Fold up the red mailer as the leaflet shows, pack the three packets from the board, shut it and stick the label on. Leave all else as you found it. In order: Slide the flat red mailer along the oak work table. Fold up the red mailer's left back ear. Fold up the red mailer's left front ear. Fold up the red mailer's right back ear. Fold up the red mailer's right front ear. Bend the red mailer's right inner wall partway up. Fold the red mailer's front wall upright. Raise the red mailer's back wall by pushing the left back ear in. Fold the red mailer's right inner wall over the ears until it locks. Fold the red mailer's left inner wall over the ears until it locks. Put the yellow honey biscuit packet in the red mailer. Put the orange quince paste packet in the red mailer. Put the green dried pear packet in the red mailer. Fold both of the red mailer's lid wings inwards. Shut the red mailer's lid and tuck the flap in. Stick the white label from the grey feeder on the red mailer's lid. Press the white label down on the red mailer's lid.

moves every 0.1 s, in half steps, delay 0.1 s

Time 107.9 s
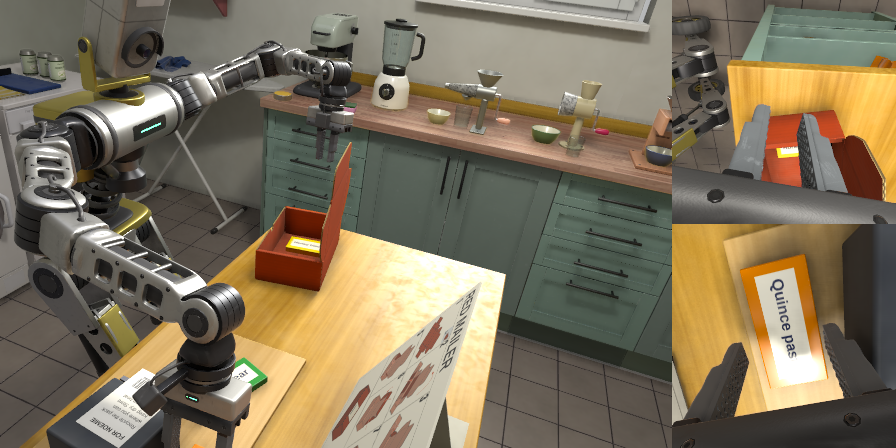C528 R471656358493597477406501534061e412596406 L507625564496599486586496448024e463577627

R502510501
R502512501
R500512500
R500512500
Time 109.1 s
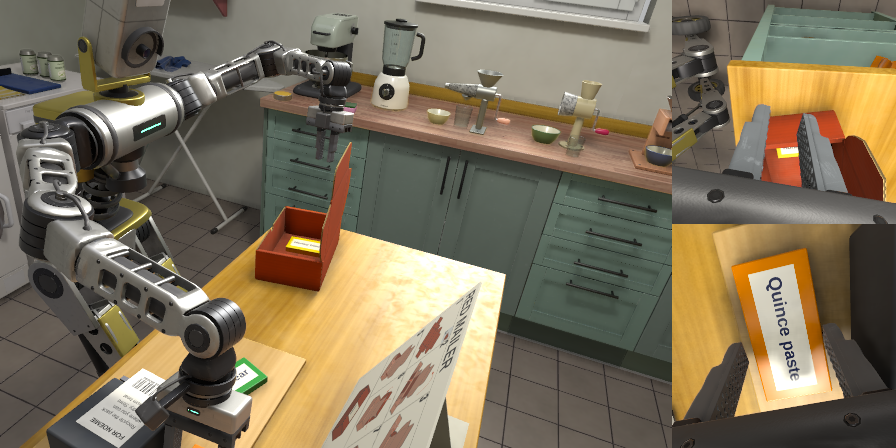C528 R471661358492597477406501534061e414599407 L507625564496599487586496448024e463577627

hold
hold
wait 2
R497498501
R496498501
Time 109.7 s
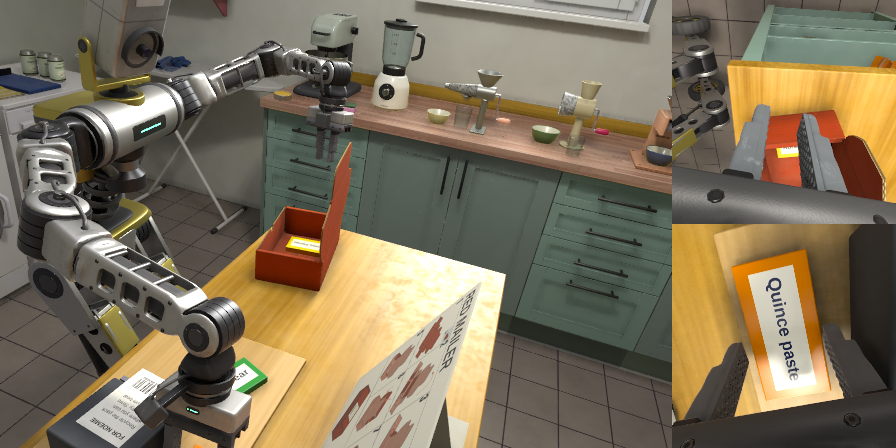C528 R471661358493597477406501534061e413599406 L507625564496599486586496448024e463577627

R496502501
R498506499
R500510500
R500510500
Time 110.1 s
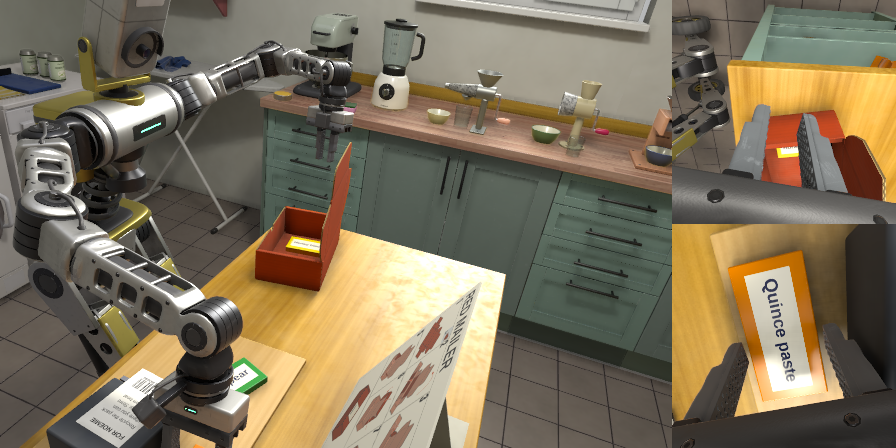C528 R470662358493597477406501534061e412599406 L507625564496599486586496448024e463577627

R500508500
R500508500
hold
hold
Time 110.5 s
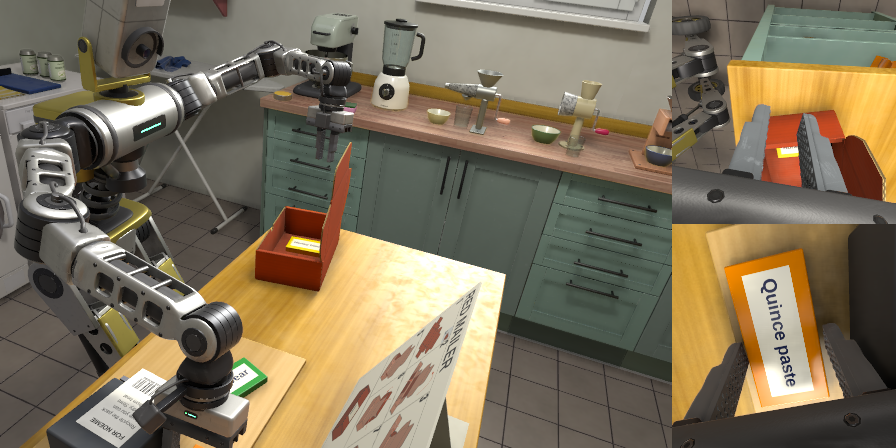C528 R470664358493597477406501534061e412599406 L507625564496599486586496448024e463577627

hold
R500500500500500500497
R500500500500500500496
R500500500500500500497
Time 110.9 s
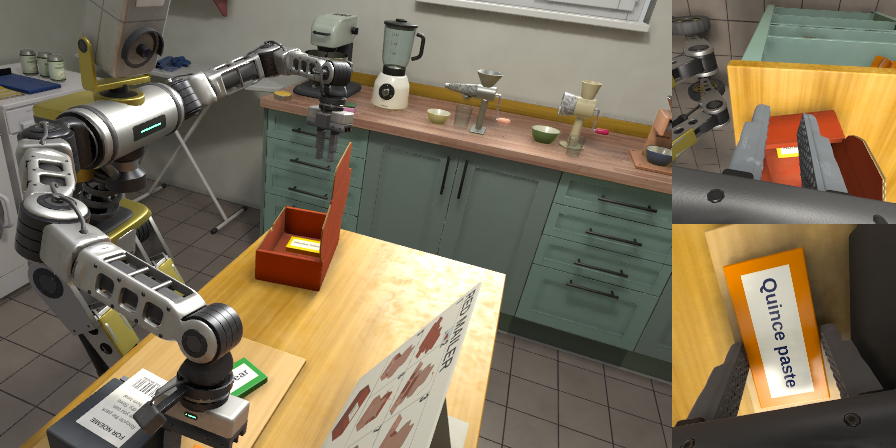C528 R471664358493597477406501534057e412600406 L507625564496599486586496448024e463577627

hold
R500500500500500500497
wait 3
R503486499
R504468499
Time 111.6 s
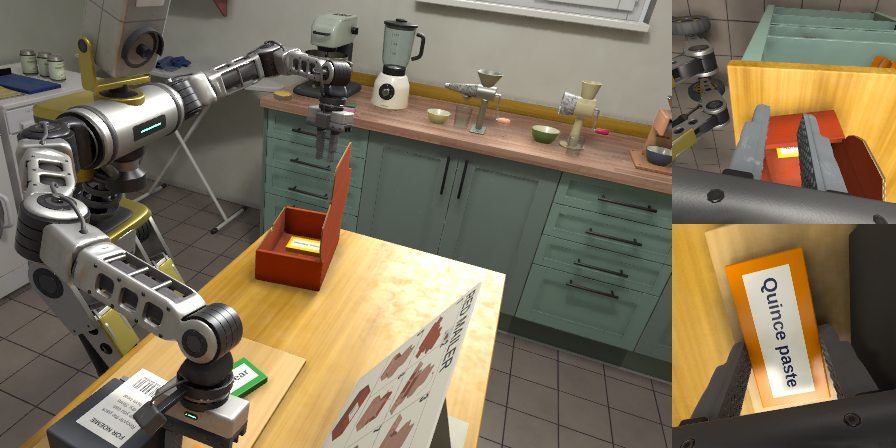C528 R471664358493597477406501534054e412600406 L507625564496599486586496448024e463577627

R504442499
R504424499
R504414501
R504416512499494502500
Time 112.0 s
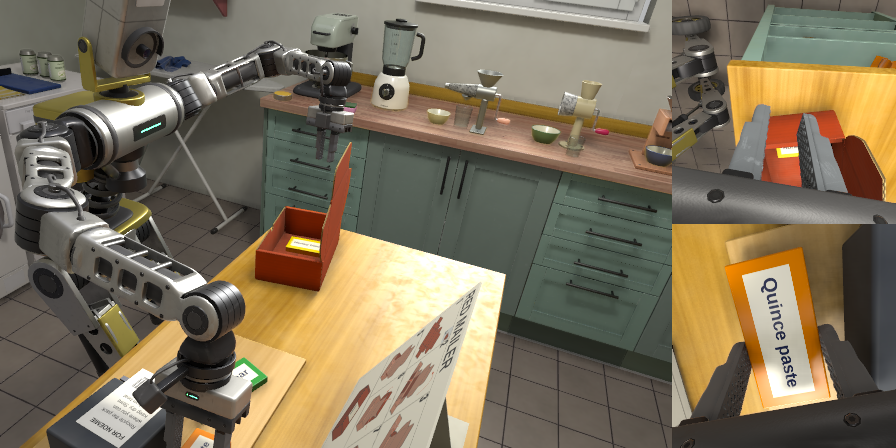C528 R471653358493597477406501534054e413595406 L507625564496599487586496448024e463577627

R508442543499480502500
R510472574500464500500
R510490595500454500500
R511496612500446500500
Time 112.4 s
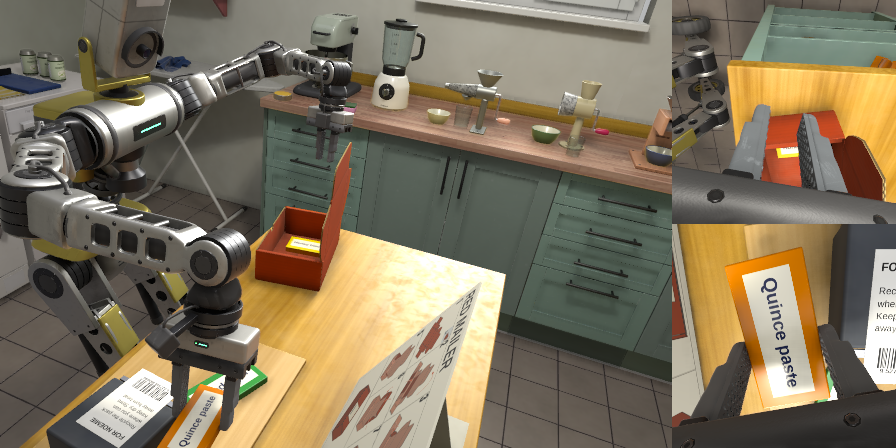C528 R473640366496597476402501520054e407589404 L507625564496599486586496448024e463577627

R513498624499442502500
R513498628499440502500e482492496
R515498631502440501500e494488500
R515500631502440501500
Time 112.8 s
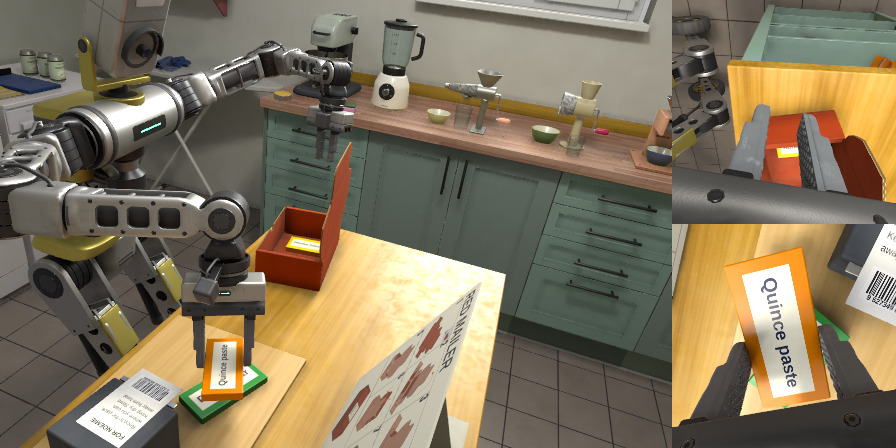C528 R476639392506597475402500479054e400588402 L507625564496599487586496448024e463577627

R515502631502438501500
R515502631501438503500
R515502631501440503500
R515502631502440501500
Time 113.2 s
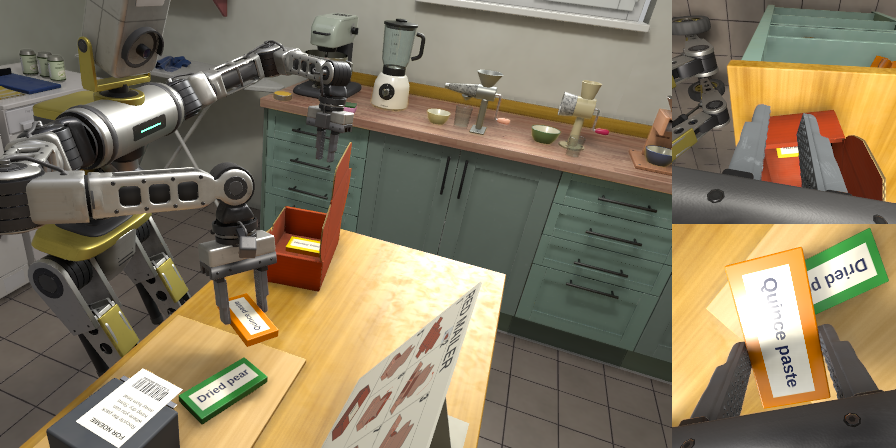C528 R479639419515597480421500438054e403587403 L507625564496599487586496448024e463577627

R513502630502440501500e547488523
R511502629502440501500e550488527
R515502629500444500500e561488537
R520506626500454500500
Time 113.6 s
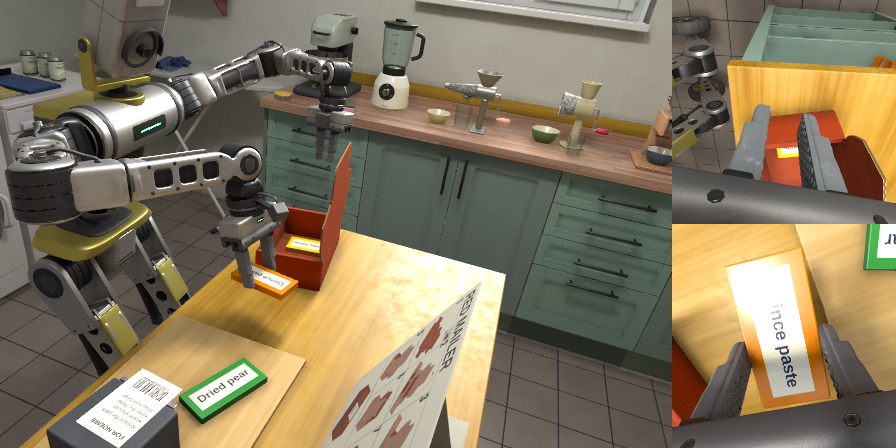C528 R481640447522597489456499410054e413585408 L507625564496599487586496448024e463577627

R527508625502468501500
R535510621502484501500
R539510616
R539510610
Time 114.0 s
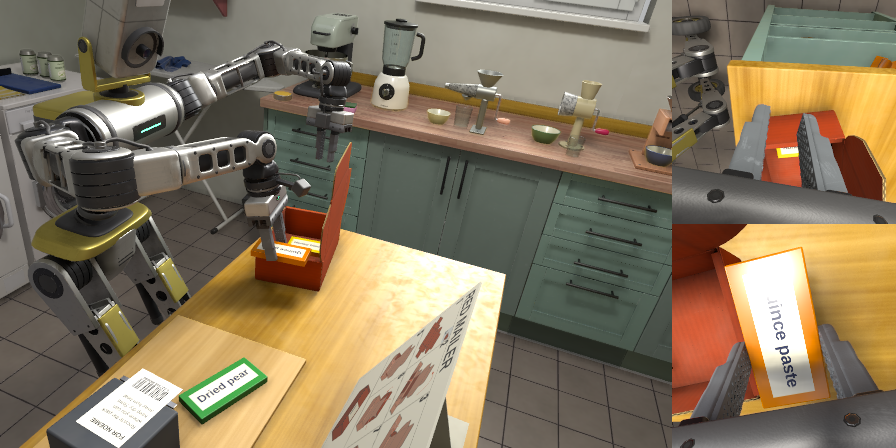C528 R487641474523597495480499402054e430584420 L507625564496599487586496448024e463577627

R534510593
R523508566
R515504535
R506500513e506494513
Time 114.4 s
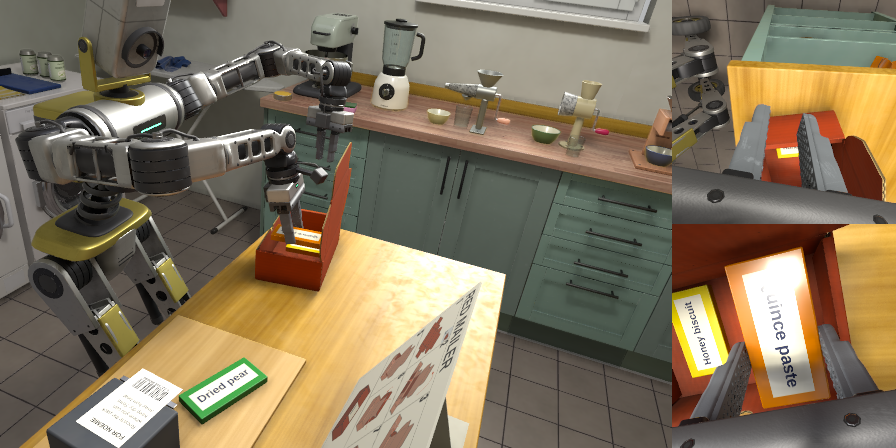C528 R494644494523597494480499402054e442585436 L507625564496599487586496448024e463577627

hold
hold
hold
hold
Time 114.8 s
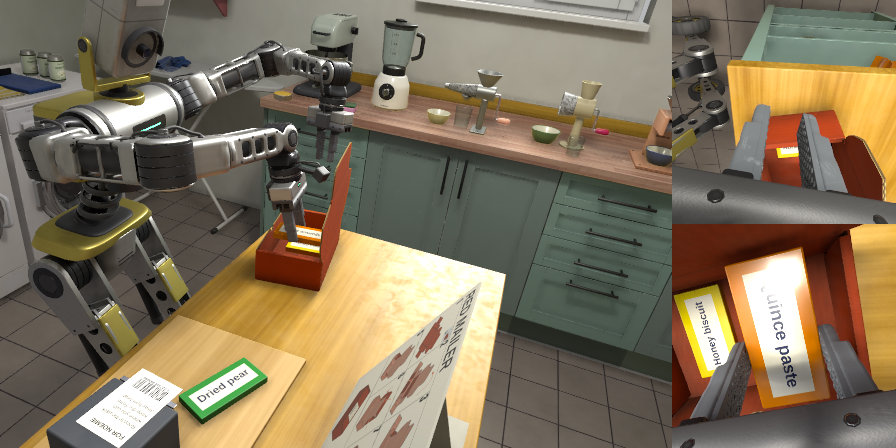C528 R495644496523597495480499402054e443584438 L507625564496599486586496448024e463576627

R503508499500498500500
R503518497500496500500
R502538494500496500500
R501554496
R501566498
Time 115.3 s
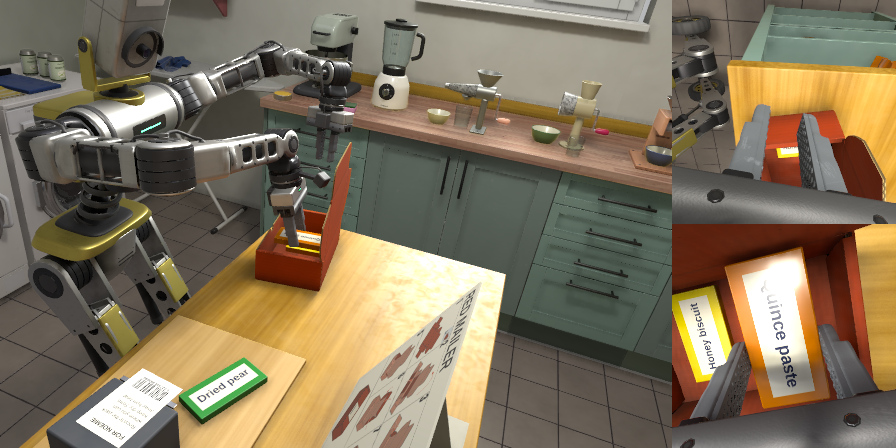C528 R495648495523597495482500402054e443586438 L507625564496599486586496448024e463576627

R502566501
R500554500
R498538499
R498526499
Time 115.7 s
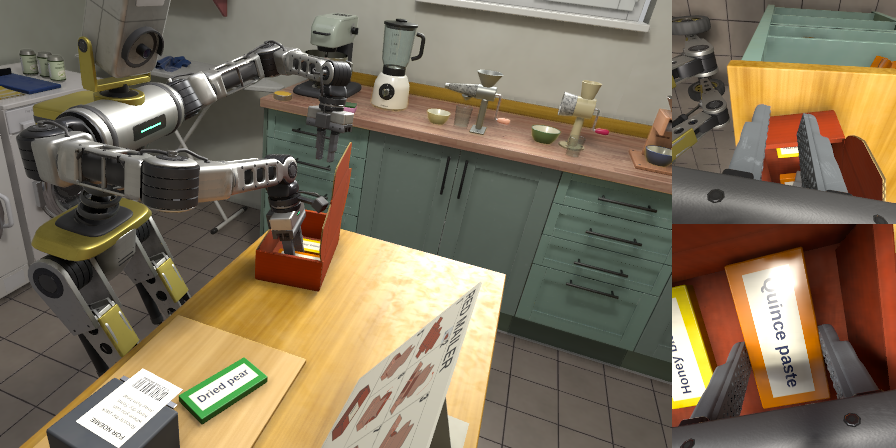C528 R496661495523597495482499402054e445593438 L507625564496599486586496448024e463576627

R500518500500500500510
R500510500
hold
hold
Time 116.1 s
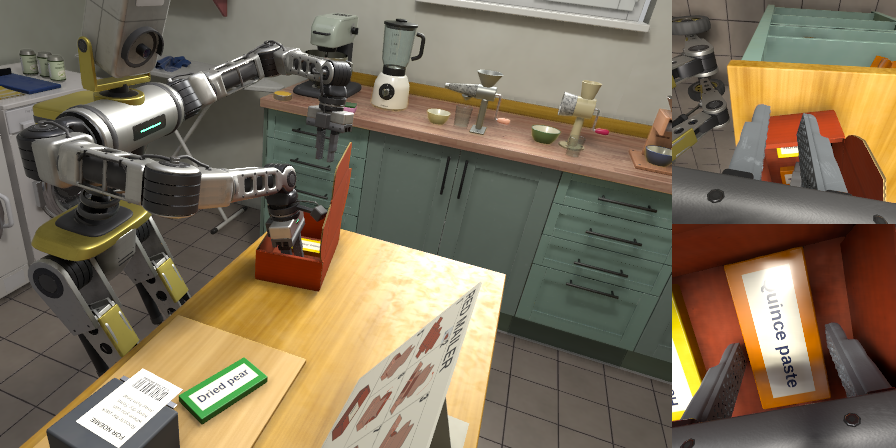C528 R495666495523597495482500402064e445596438 L507625564496599486586496448024e463576627

hold
hold
R500484500
R500464500500500500503
R500434500
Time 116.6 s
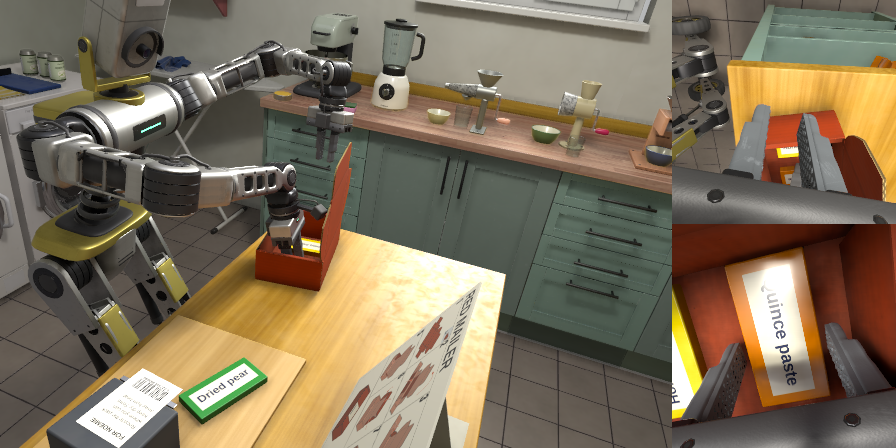C528 R495664495523597495482500402065e445595438 L507625564496599486586496448024e463577627

R499410497
R494406476
R485418448500498500503
R475450417
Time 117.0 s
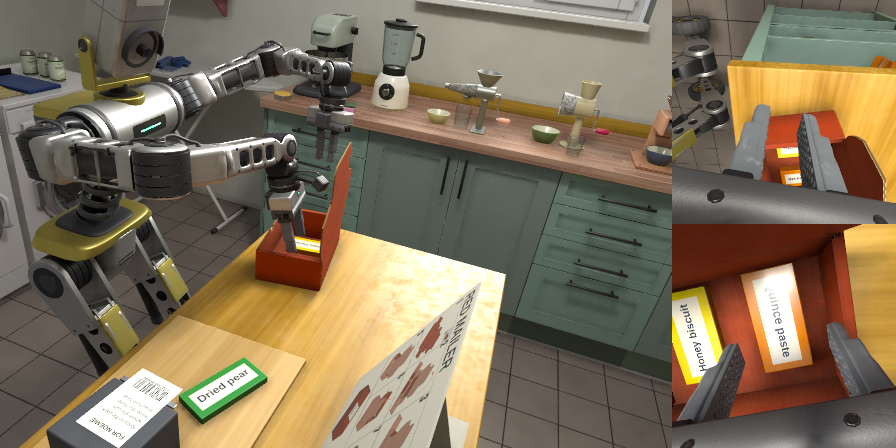C528 R494646491524597495482500402070e442587436 L507625564496599486586496448024e463576627

R468478395500502500504
R465492385500512500500e428496423
R467494386502522501500e425498430
R473496397505538504500e436502447
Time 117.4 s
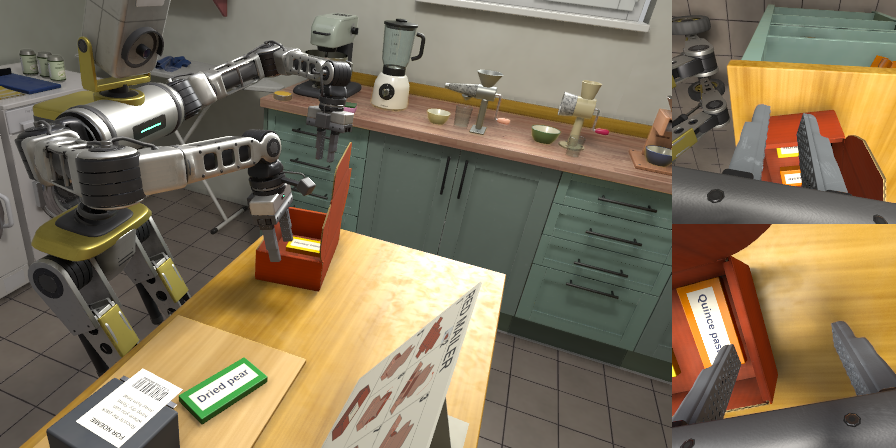C528 R488640469524597495477500403074e429584420 L507625564496599486586496448024e463577627

R480498408507554505500
R484498420508562503500
R486498427508564503500
R487500429508564503500
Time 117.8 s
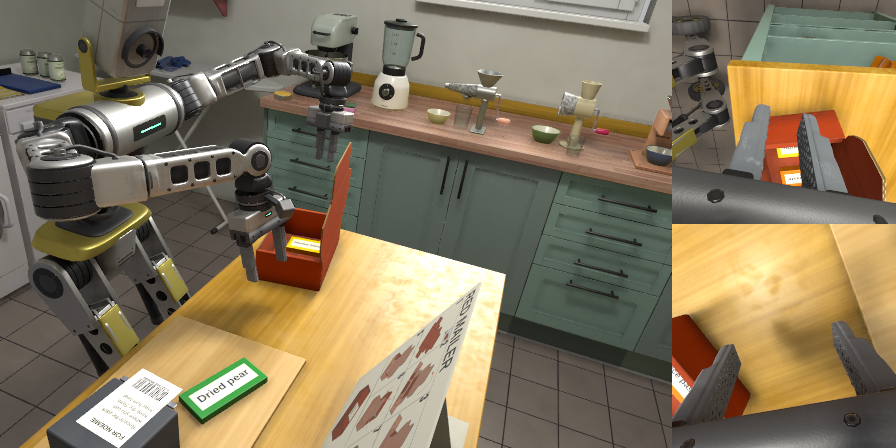C528 R483640450519598492441505419074e417585410 L507625564496599486586496448024e463577627

R487500429508564503500
R485502431508564503500
R486504431508564503500
R486510431508564503500
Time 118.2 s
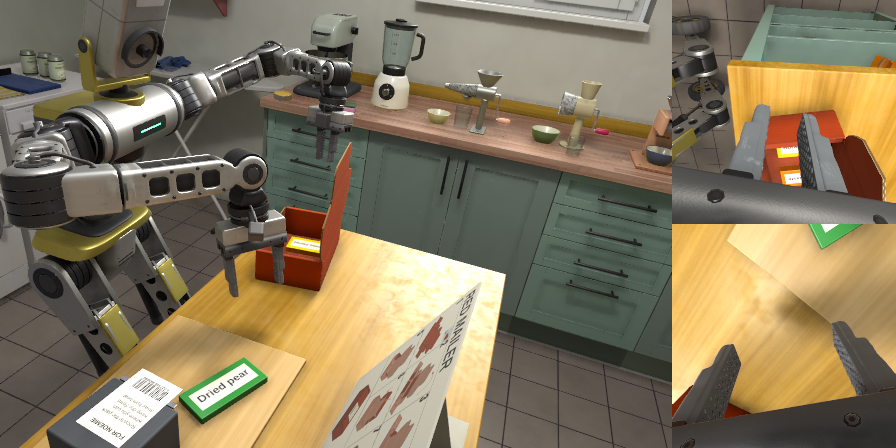C528 R480640435512599490410507456074e410586406 L507625564496599486586496448024e463577627

R486514431508564503500e478504490
R486518431508564503500e480504491
R486520433508564503500e482508491
R486524433509564503500
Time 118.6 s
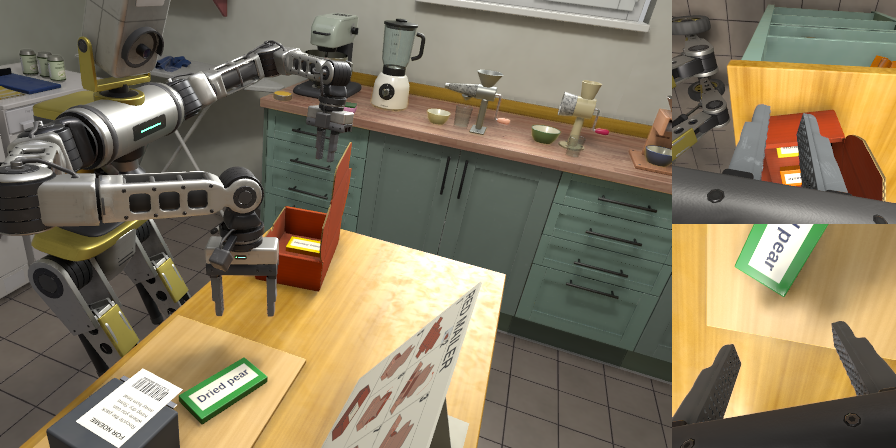C528 R477643420506599492400506503074e405588404 L507625564497599486586496448024e463576627

R486526431509564503500
R488524432508564503500
R489522436506562502500
R489518447506550502500
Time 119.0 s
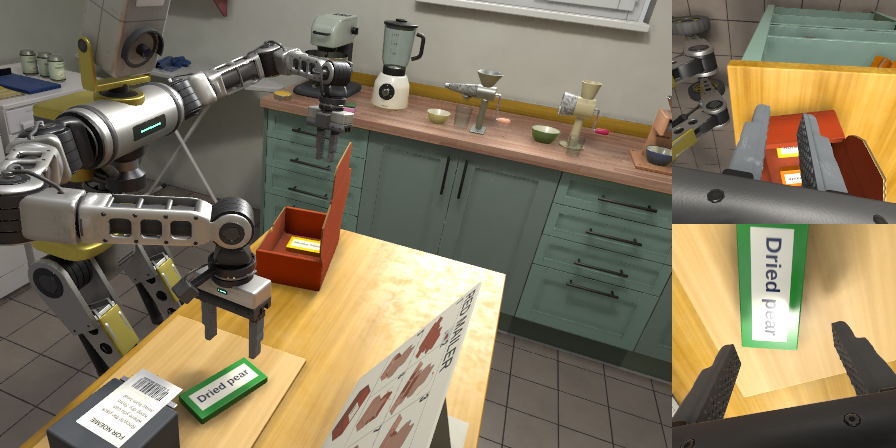C528 R474648406501600497413502550074e402591402 L507625564496599486586496448024e463577627

R492514463504536501500
R496506482502518501500
R500502494
hold
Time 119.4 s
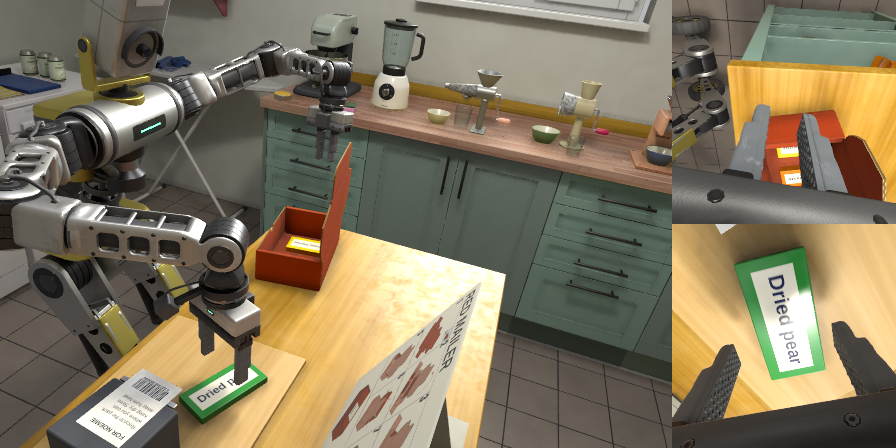C528 R473651399499600500427500568074e401593402 L507625564496599486586496448024e463577627

hold
R499508502
R499520504
R499536504
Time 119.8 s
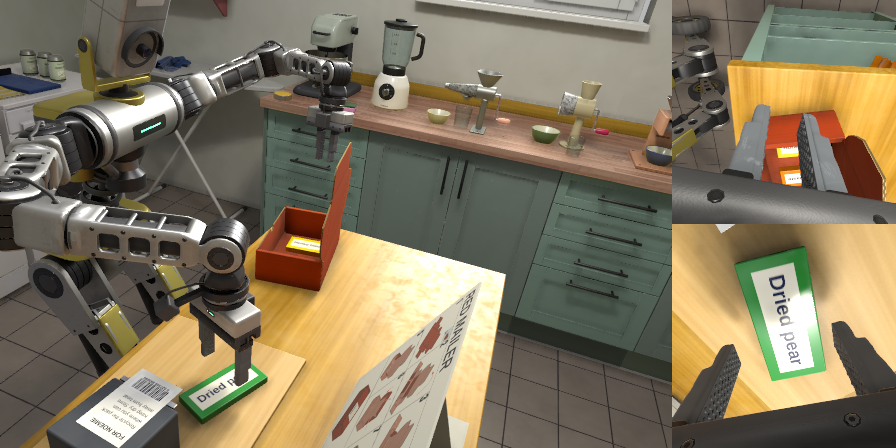C528 R473652399499600499426500567074e401593402 L507625564496599486586496448024e463576627

R499546504
R499544502
R500536500
R500528500
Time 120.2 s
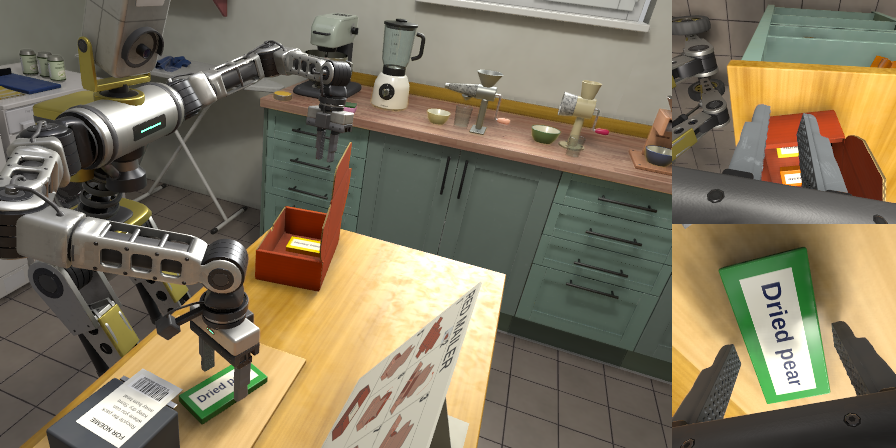C528 R473661399499600500426500568074e402596402 L507625564496599486586496448024e463577627

R500522500
hold
R500502500
R500500500500500500497
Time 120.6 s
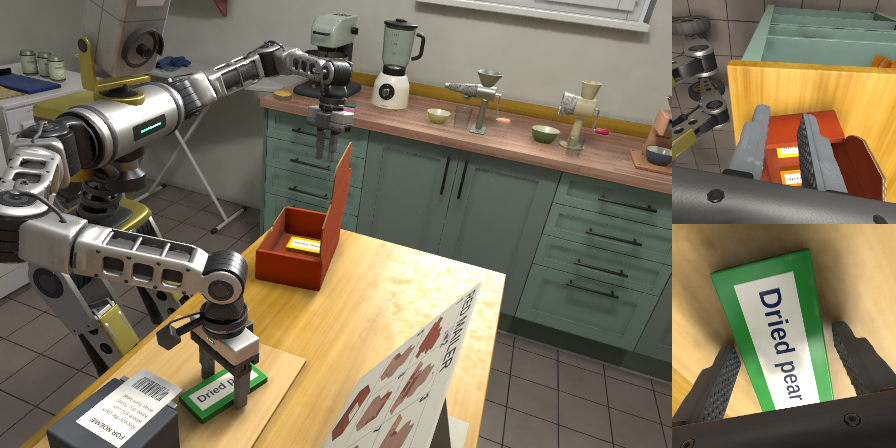C528 R473665399499600499426500567074e402597402 L507625564496599486586496448024e463576627

hold
R500500500500500500497
hold
R500500500500500500497
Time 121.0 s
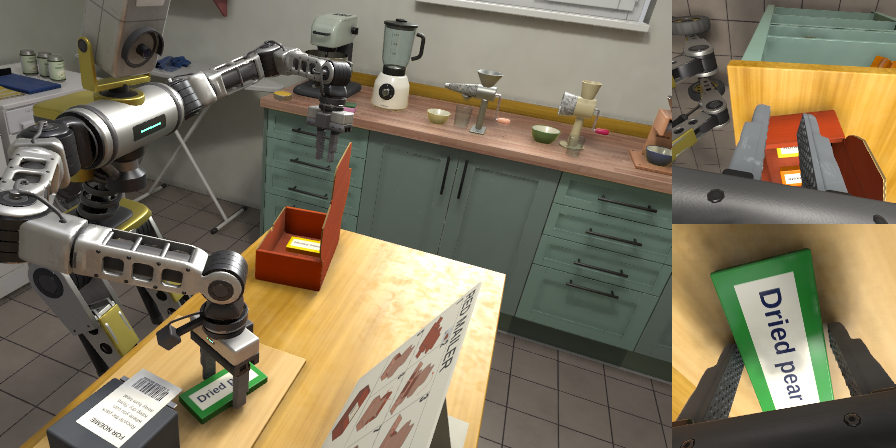C528 R473665399499600499426500567068e402597402 L507625564496599486586496448024e463576627

hold
R500500500500500500497
hold
R500500500500500500497
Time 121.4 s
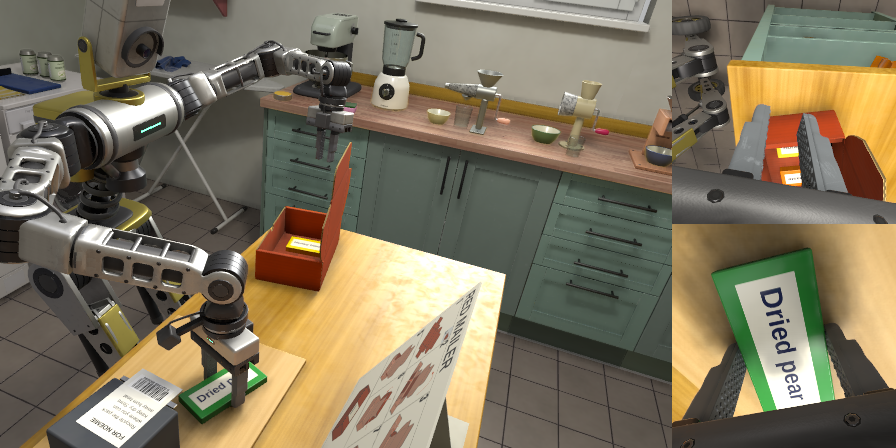C528 R473664399499600499426500567062e402597402 L507625564496599486586496448024e463576627

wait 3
R500484500e496488501
R501462503e494480500
R502430507e494476500
R502410518500496500500e497470501
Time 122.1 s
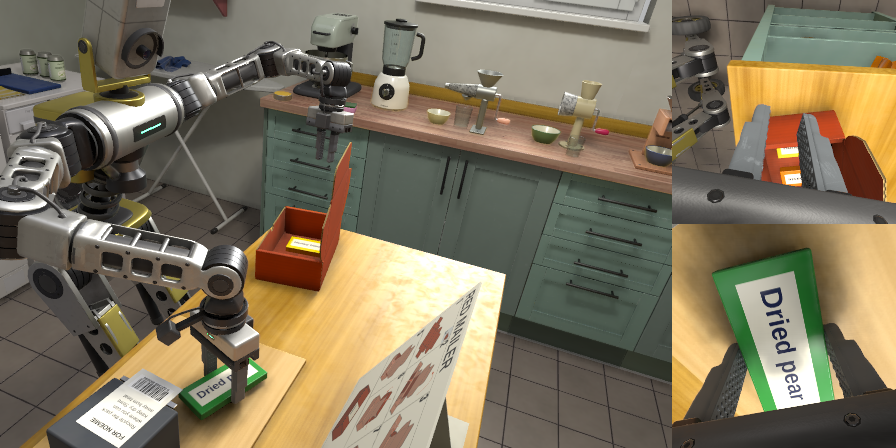C528 R473661400500600499426500567061e402595402 L507625564496599487586496448024e463577627

R508416554500486500500e509470505
R514438592500476500500e520474509
R516460614500470500500e531482513
R518472621502468501500e538482518
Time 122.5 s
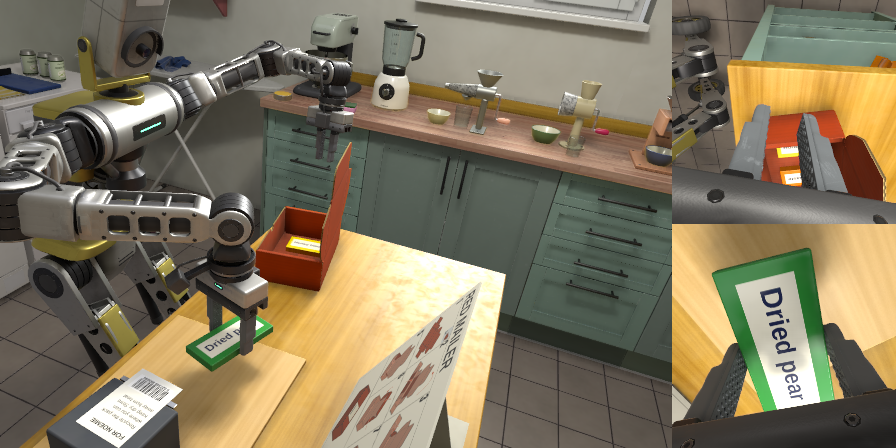C528 R474644411500600499420500560061e403589403 L507625564496599487586496448024e463576627

R517482623502468501500
R517488623500468500500
R517496623500468500500
R519502624502470501500
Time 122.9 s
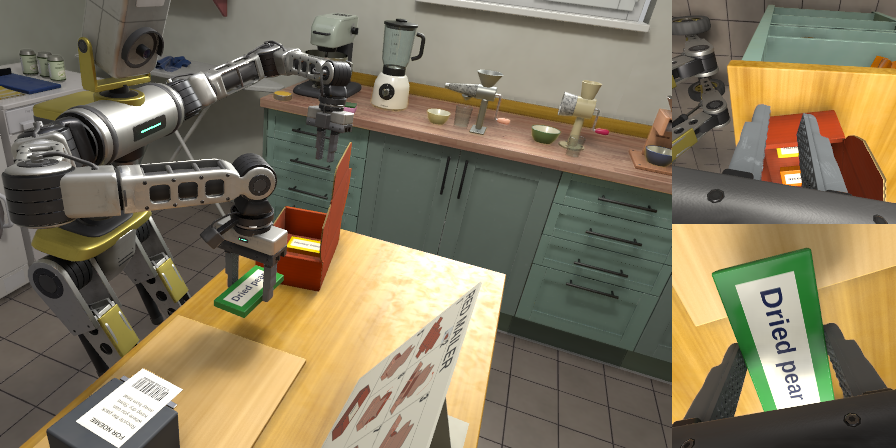C528 R478640437500600499408500539061e413586407 L507625564496599487586496448024e463577627

R522504623502474501500
R524504621500478500500e572488560
R531506622500486500500e573490569
R538508620e572498577
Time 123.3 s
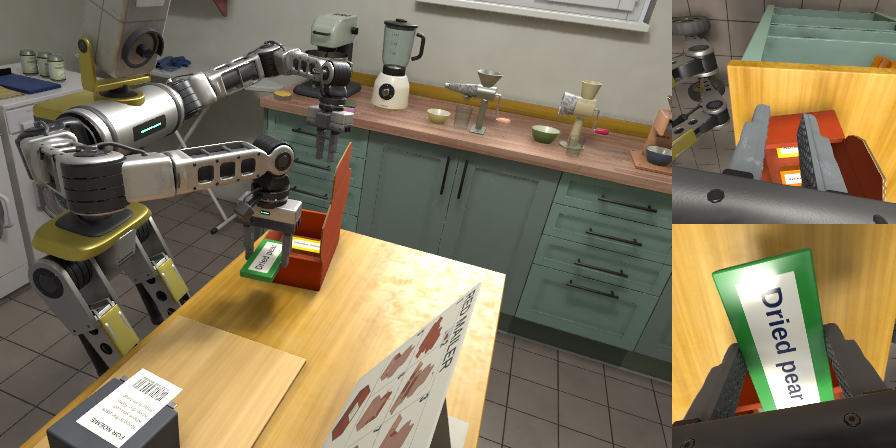C528 R483641463500600499402500520061e427584418 L507625564496599487586496448024e463577627

R538512618e568502584
R539512616e562502593
R538510612
R535508602
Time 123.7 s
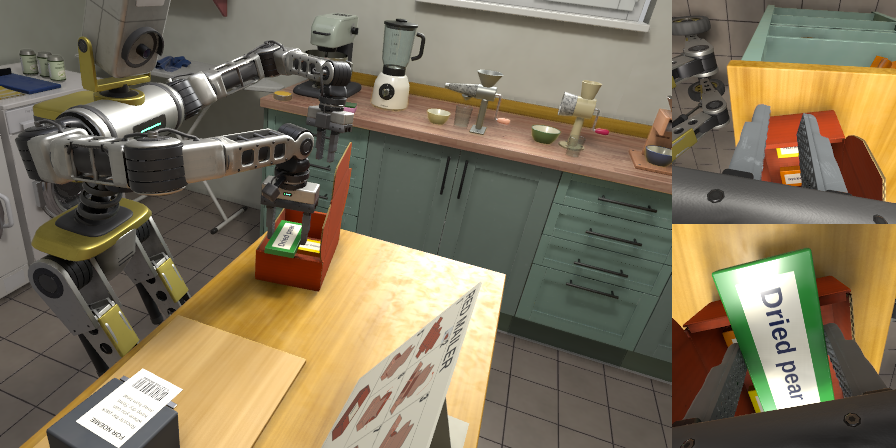C528 R491643489499600499402500518061e442584437 L507625564496599487586496448024e463577627

R526506575
R517504548
R508502520
R502500505
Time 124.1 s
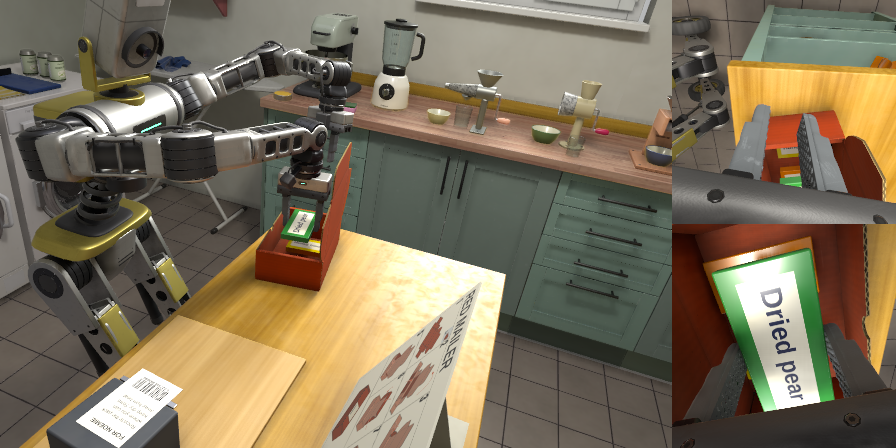C528 R497644506499600499402500518061e449586452 L507625564496599487586496448024e463577627

hold
hold
hold
R499512502
R497528501500502500500
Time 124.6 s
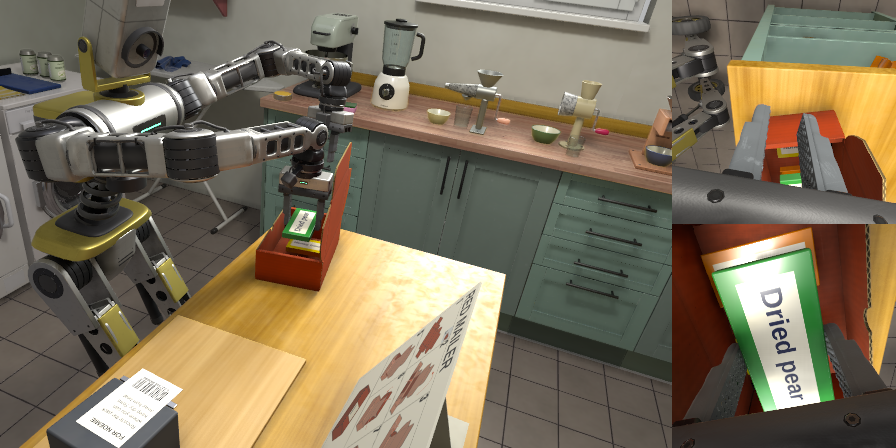C528 R497644507500600499402500518061e449586453 L507625564496599486586496448024e463577627

R497550501
R500564500500502500500
R499564502
R500552500
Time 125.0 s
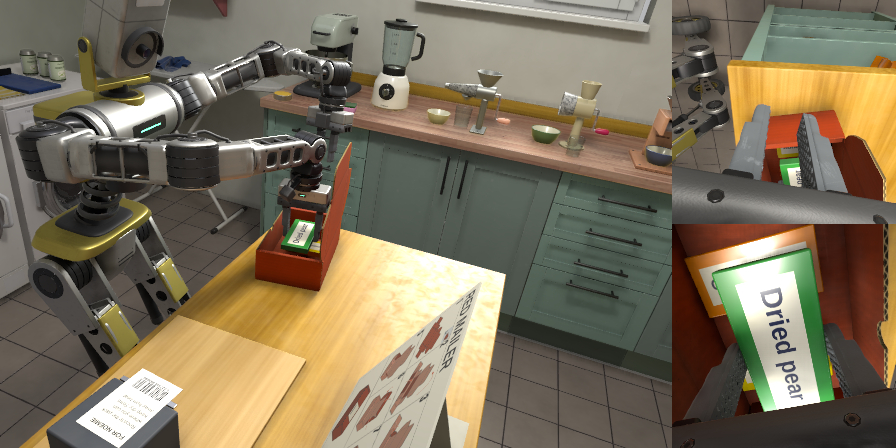C528 R497654507499600499402500519061e450591453 L507625564496599486586496448024e463577627

R500536500
R500524500500500500510
R500510500
hold
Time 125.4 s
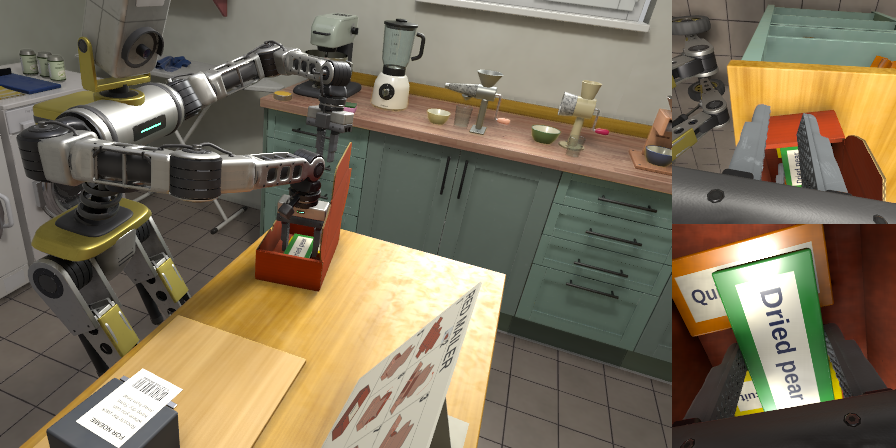C528 R497663507499600499402500519071e451595453 L507625564496599486586496448024e463577627

hold
hold
hold
R500484500 L500500500500500500503
R500464500
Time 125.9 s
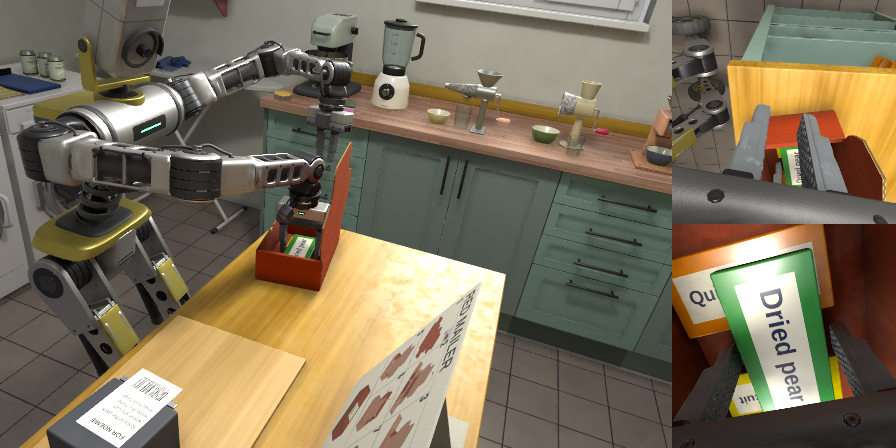C528 R496663507499600499402499519071e451596453 L507625564496599486586496448024e463577627

R500432500
R498410493500500500487
R489408464
R479420433500500500484 L501498498
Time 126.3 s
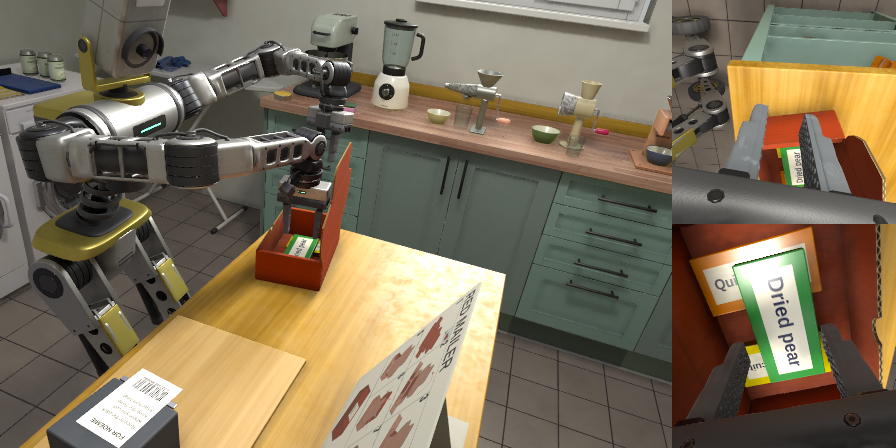C528 R496647506500600499402500519058e450589452 L507625564496599486586496448027e463577627

R474438406 L502494490502496501500
R472450394500500500484 L504488478504490499500
R475452391e448476422 L509476458509478499500
R482446398e450474437 L514466439513470498500
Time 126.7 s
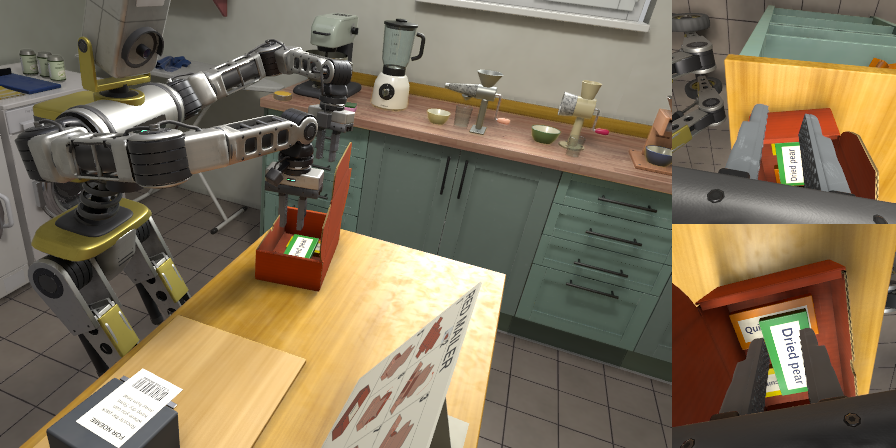C528 R491634486500600500402500519026e442582436 L507623561497599489588497453027e464575625

R508428418e470472472 L521460425516464497500
R541416440e496468511 L528462421516462497500
R569432463495500502500 L545476435516474497500
R581460476489500502500 L558494457513486498500
